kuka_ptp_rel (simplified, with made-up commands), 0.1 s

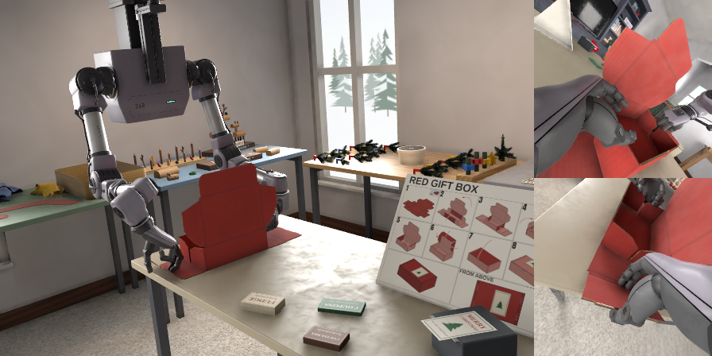R joints 15 5 85 31 -93 -74, 478 -245 783, -3 -17 -98, 23 96 -17, 47, tips 15 15 124, 23 76 125, 5 79 124, -11 40 63, -27 38 57. L joints 4 8 78 97 -59 -16, 476 80 837, -8 -98 -18, -99 10 -9, 45, tips 15 -17 125, 23 -77 126, 5 -77 126, -11 -40 66, -27 -38 60. Torso joints 493. Base. Camera 1822 -835 1366, -78 58 -23, 61 79 -9

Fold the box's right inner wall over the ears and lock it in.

R: PTP_REL {A1 0.64, A2 -2.52, A3 -0.63, A4 -6.12, A5 -0.91, A6 -0.11}
R: GRIP(29.4)
R: SET_thumb({thumb_x 0.1, thumb_y -1.0, thumb_z 0.3})
L: GRIP(48.0)
